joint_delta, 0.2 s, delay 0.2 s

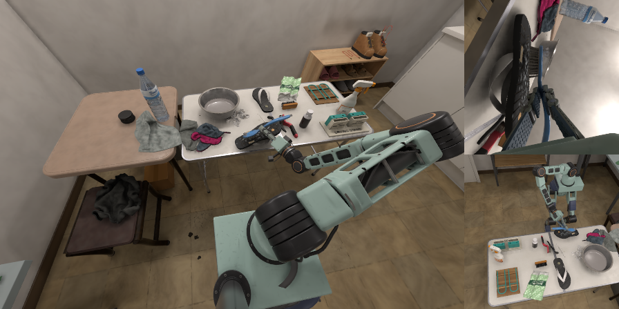R joints 74 72 29 123 -74 -56 36, 529 -130 110, 93 34 -15, -8 59 81, 9. Torso joints 305. Base. Camera -10 124 729, 55 -9 -83, -16 -99 0

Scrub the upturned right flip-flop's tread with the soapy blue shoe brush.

R521458497431425521608491 B500500500
